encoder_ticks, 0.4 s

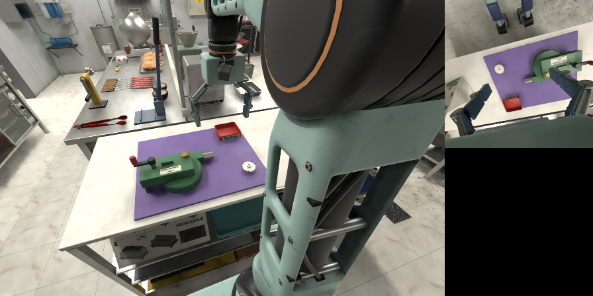R joints -20 3 -26 93 1 85 -6, 431 -35 299, 0 0 -100, 0 100 0, 138. Torso joints 305. Base. Camera 0 108 589, 71 -24 -66, -31 -95 0
1823,2082,1753,3103,2063,3010,1977,138,305,0,0,2048

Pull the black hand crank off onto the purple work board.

1799,2094,1770,3105,2068,2997,2127,98,305,0,0,2048
